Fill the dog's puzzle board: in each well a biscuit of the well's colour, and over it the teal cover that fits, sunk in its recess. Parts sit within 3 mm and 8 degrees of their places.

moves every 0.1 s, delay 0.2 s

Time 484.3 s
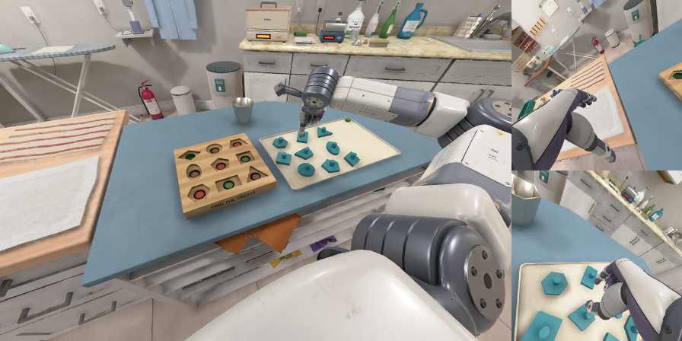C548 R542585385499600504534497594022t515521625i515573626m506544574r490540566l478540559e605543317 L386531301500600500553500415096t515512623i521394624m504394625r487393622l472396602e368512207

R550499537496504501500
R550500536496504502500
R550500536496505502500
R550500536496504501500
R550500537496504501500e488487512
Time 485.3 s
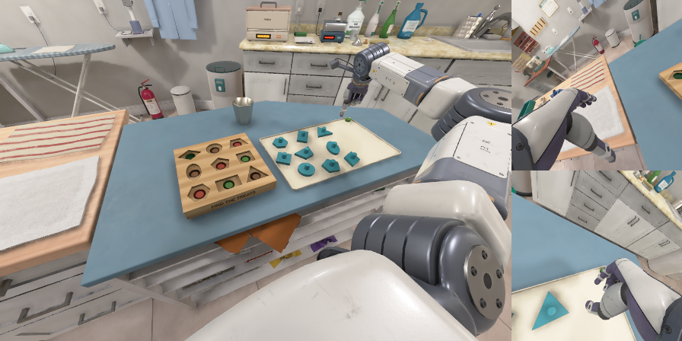C548 R592586419492599487546515587022t515521625i515573626m506544574r490540566l478540559e602540321 L386531301500600500553500415096t515512623i521394624m504394625r487393622l472396602e369511207

R526516521498502500500
R520518516499502500500
R513520510
R506516505
R503508502
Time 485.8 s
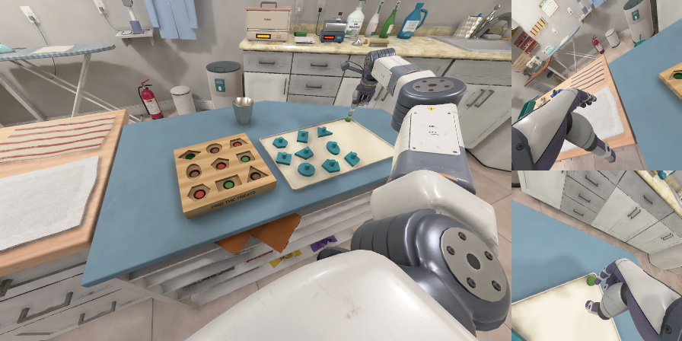C548 R606593429490598483550520585022t515521625i515573626m506544574r490540566l478540559e585540335 L386531301500600500553500415096t515512623i521394624m504394625r487393622l472396602e369511207

R501501501500500500500
hold
hold
hold
hold
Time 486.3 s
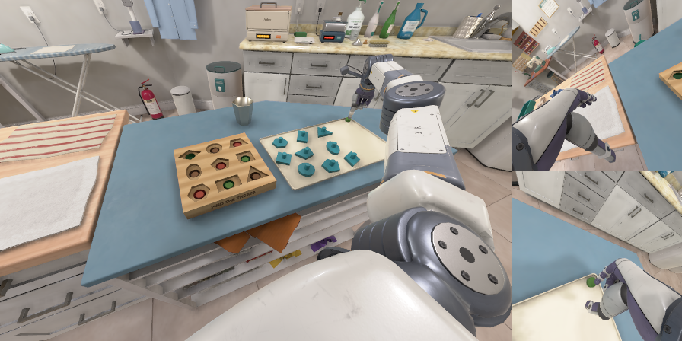C548 R607596430490598483550520584022t515521625i515573626m506544574r490540566l478540559e581543338 L386531301500600500553500415096t515512623i521394624m504394625r487393622l472396602e369511207

hold
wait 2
R500505501
R500510501
R500512500
R500510500
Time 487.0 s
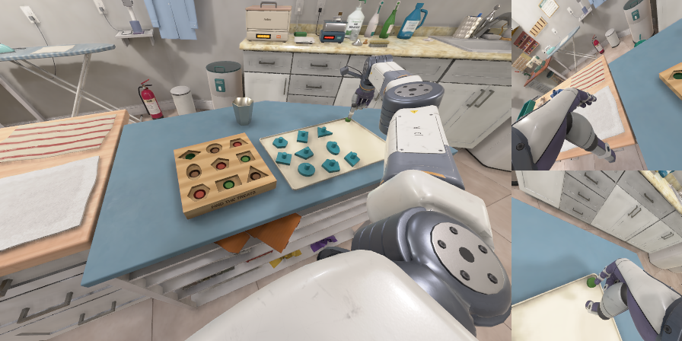C548 R607597431490598483550520584022t515521625i515573626m506544574r490540566l478540559e581543338 L386531301500600500553500415096t515512623i521394624m504394625r487393622l472396602e369511207

R499505497
R497502494
R497502491
R497502491
R497502491
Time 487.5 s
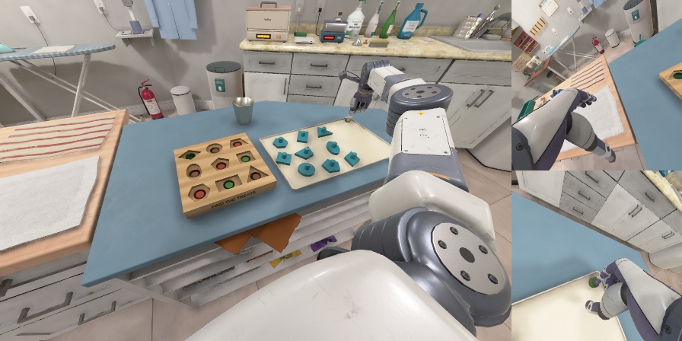C548 R606600429490598483550519584021t515521625i515572625m506544574r490540566l478540559e584543336 L386531301500600500553500415096t515512623i521394624m504394625r487393622l472396602e369511208

R496501492i499501500
R498497494i499502500
R499493497
R500493499
Ri500499500
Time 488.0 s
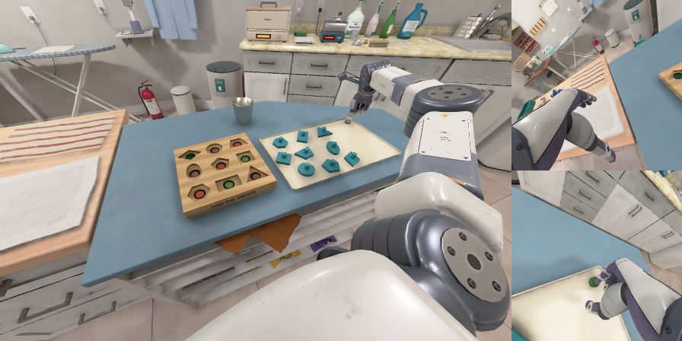C548 R605599425490598483550520584022t515521625i515573625m506544574r490540566l478540559e592542330 L386531301500600500553500415096t515512623i521394624m504394625r487393622l472396602e369511207

R500499500
hold
hold
R501493502502500499500
R502488504504500498500
R504489508508500495500
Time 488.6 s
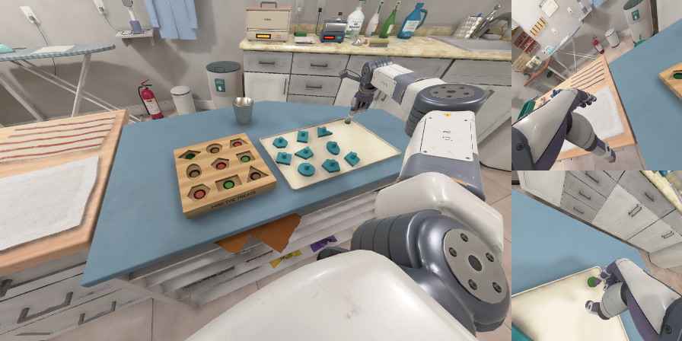C548 R605598425490598483550520584022t515521625i515573625m506544574r490540566l478540559e592541330 L386531301500600500553500415096t515512623i521394624m504394625r487393622l472396602e369511207

R506496510512500493500
R506505510512500493500
R505511507508500496500
R502510504504500498500
hold
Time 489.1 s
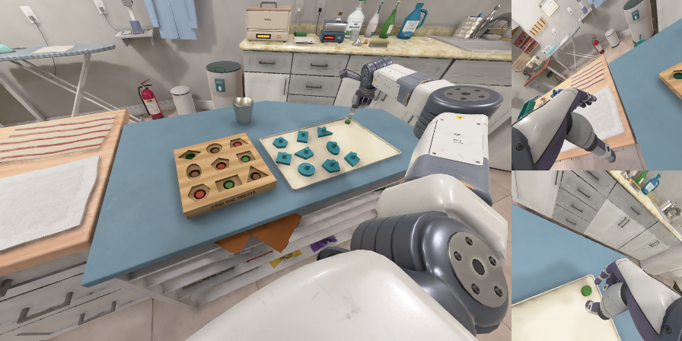C548 R607595430498600497551504586022t515521625i515573625m506544574r490540566l478540559e596541327 L386531301500600500553500415096t515512623i521394624m504394625r487393622l472396602e369511207

hold
hold
hold
R500506501
R500513501t500507500i500495500
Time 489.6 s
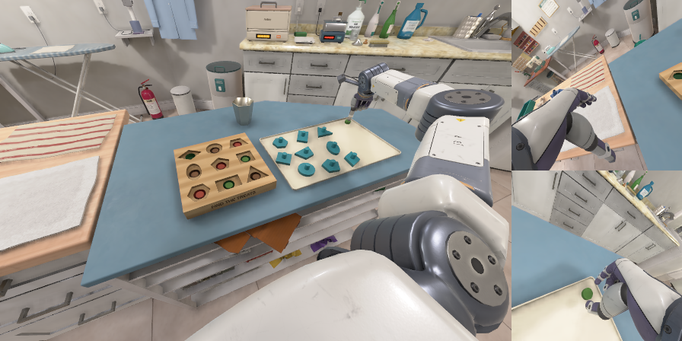C548 R608597431500600500551500586022t515521625i515573625m506544574r490540566l478540559e597542326 L386531301500600500553500415096t515512623i521394624m504394625r487393622l472396602e369511207

R500516501
R501515500t500507500i500494500
R500510500t500506500i500494500
Rt500505500i500494500
Rt500502499i500497499
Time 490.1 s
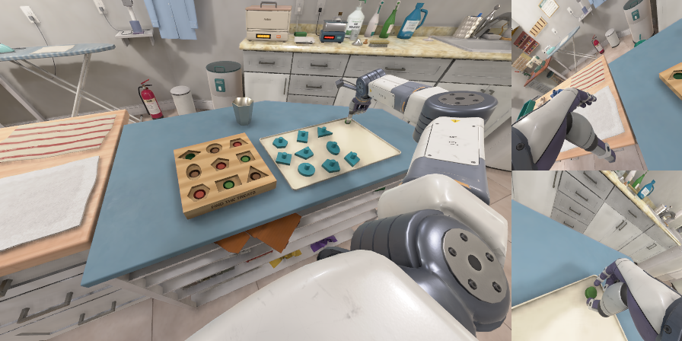C548 R608602431500600500551500586013t515528625i515568626m506544574r490540566l478540559e596543327 L386531301500600500553500415096t515512623i521394624m504394625r487393622l472396602e369511207

Rt501506498i501493498m500500498r500500499l501500499
Rt501511497i502490497m500500497r500500497l501500497
Rt501511497m500500497
R501500500t501511497i501490498m500500497r500500497
R501495500m500500497r500500497l501500498
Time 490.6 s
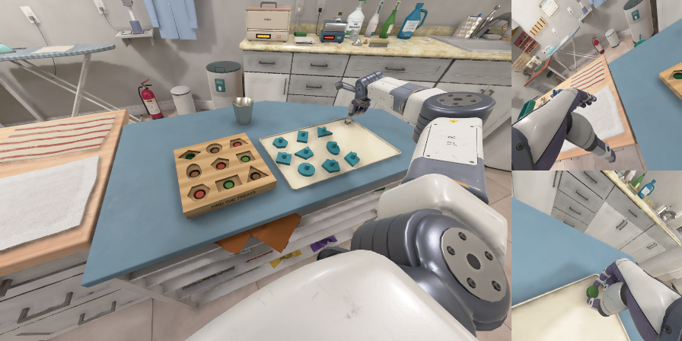C548 R608604431500600500551500586010t515529625i515566625m506544573r490540565l479540558e596544327 L386531301500600500553500415096t515512623i521394624m504394625r487393622l472396602e369511207

R500487500m500500497l501501498
R494475498500501500500i502489497m500500497r500500497l500501498
R484464494
R470463488500502500500m500500497r500500497l500500498
R457471483500503500500
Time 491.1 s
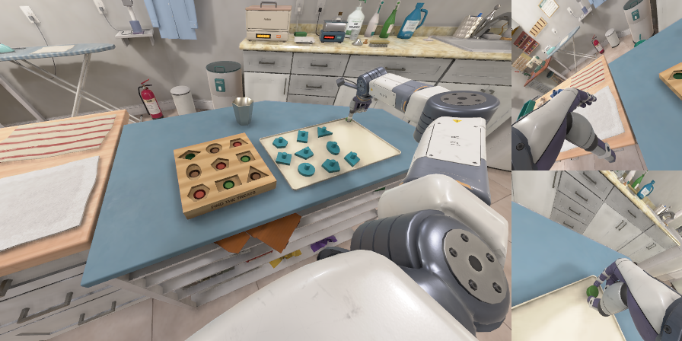C548 R607599431500600500551500586010t515530624i515566626m506544568r490540561l479540554e597543326 L386531301500600500553500415096t515512623i521394624m504394625r487393622l472396602e369511207

R449482479500504499500m500500497r500501498l500501498
R446491479500505499500
R445497478500505500500
R444500478500504500500i501490497m500501498r499501499l500501499
R443500477499504500500
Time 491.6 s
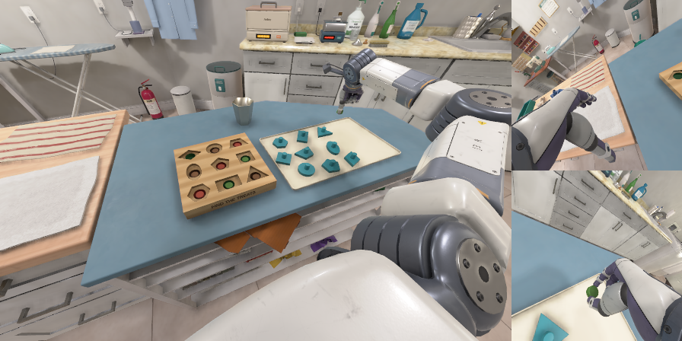C548 R587586423501600501556499583010t515530624i516566626m506544564r490541558l478541552e600541323 L386531301500600500553500415096t515512623i521394624m504394625r487393622l472396602e369511207

R444500478499504500500e487488510
R443501478499504500500r500501499
R445500478500504500500
R444501478500505500500
R444500478500505500500
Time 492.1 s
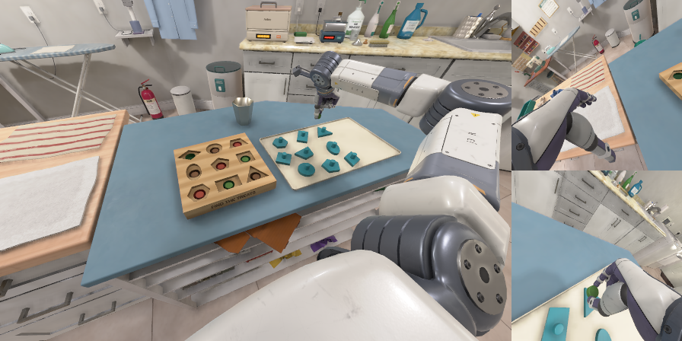C548 R560586412501600501562498579010t515530624i515566625m506545562r490542556l478542551e596537326 L386531301500600500553500415096t515512623i521394624m504394625r487393622l472396602e369511207

R445501478499504500500
R445500478500504500500e469486516
R444500478500504500500e463485517
R444500478500504500500
R445500478499504500500
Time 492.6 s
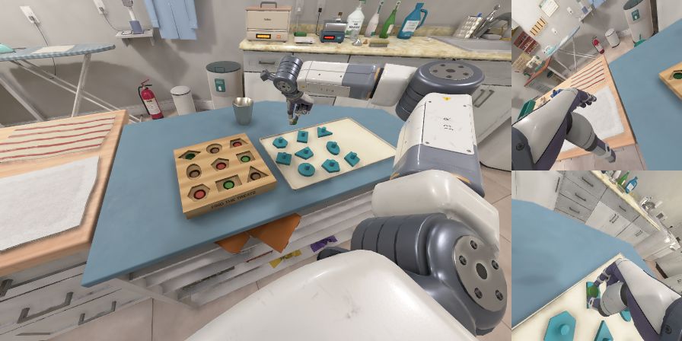C548 R532586401502600501568498574010t515530624i515566625m506545562r490542556l478542551e583532334 L386531301500600500553500415096t515512623i521394624m504394625r487393622l472396602e369511207

R444500477500504500500
R445500478500505500500
R445500478500505500500
R444500478500505500500
R444500478500504500500e446493504
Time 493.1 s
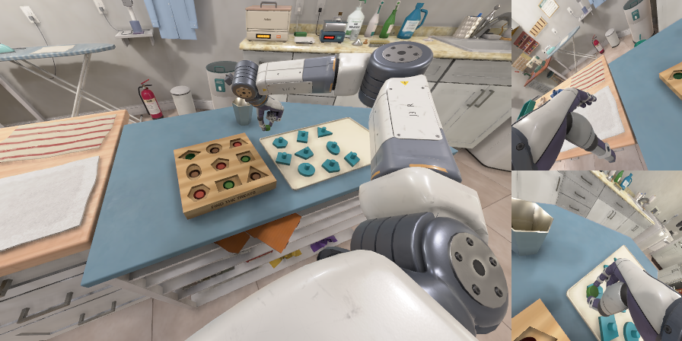C548 R505586391502600502573497568010t515530624i515566625m506545562r490542556l478542551e562527342 L386531301500600500553500415096t515512623i521394624m504394625r487393622l472396602e369511207

R444500478500504500500e443485498
R445499478500504500500e443488495
R445500477500504500500e442490491
R445501477500504500500e441494488
R446501479500504500500e443498485
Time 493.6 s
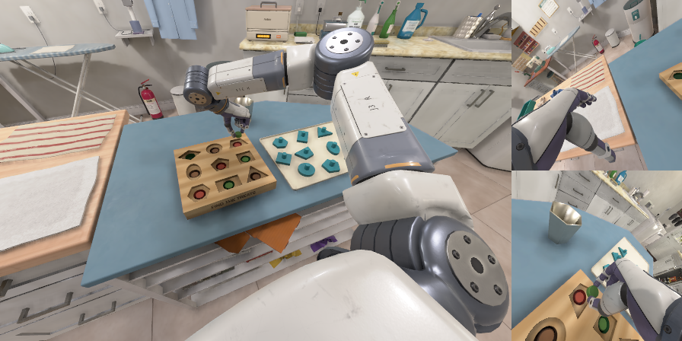C548 R478586380503600502578496562010t515530624i515566625m506545562r490542556l478542551e535523343 L386531301500600500553500415096t515512623i521394624m504394625r487393622l472396602e369511207

R445502478500504500500
R446505478500504500500
R448508479500504500500
R457512483501503500500
R471515488501502500500
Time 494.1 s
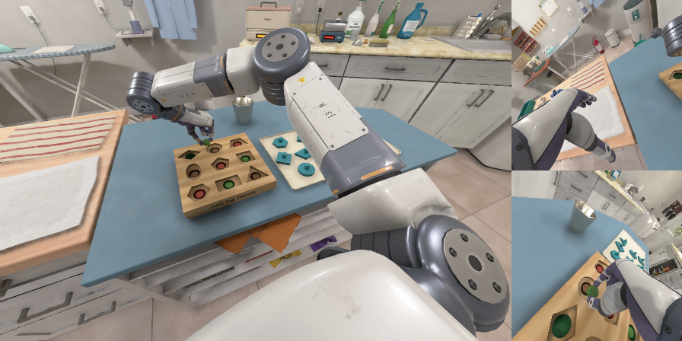C548 R450587369504600502582496557010t515530624i515566625m506545562r490542556l478542551e506523336 L386531301500600500553500415096t515512623i521394624m504394625r487393622l472396602e369511207

R486513495
R496507499
R499502500500500501500
hold
hold
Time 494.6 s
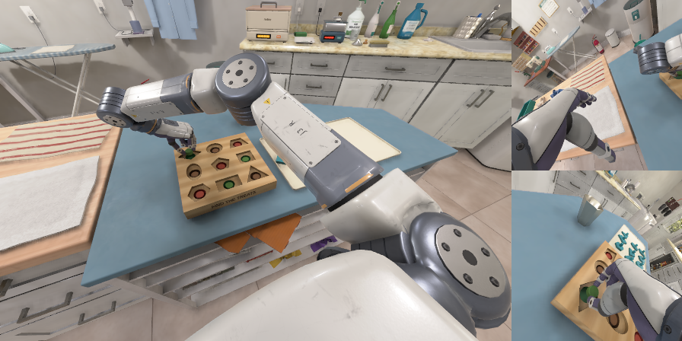C548 R437593364504600502584495554010t515530624i515566625m506545562r490542556l478542551e492530330 L386531301500600500553500415096t515512623i521394624m504394625r487393622l472396602e369511207

hold
hold
R501506500
R500511500t501508498i501492498
R500512500t500503499i500497499
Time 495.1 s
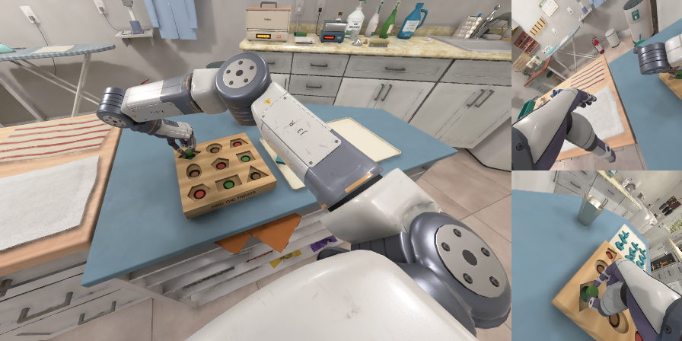C548 R437593364504600502584496554010t515530624i515566625m506545562r490542556l478542551e492530330 L386531301500600500553500415096t515512623i521394624m504394625r487393622l472396602e369511207

R499507500t500499500i500501500
R500503500t500497500i500503500
R500501500t500496500i500504500
R500497500
R500494500t500497500i500501500
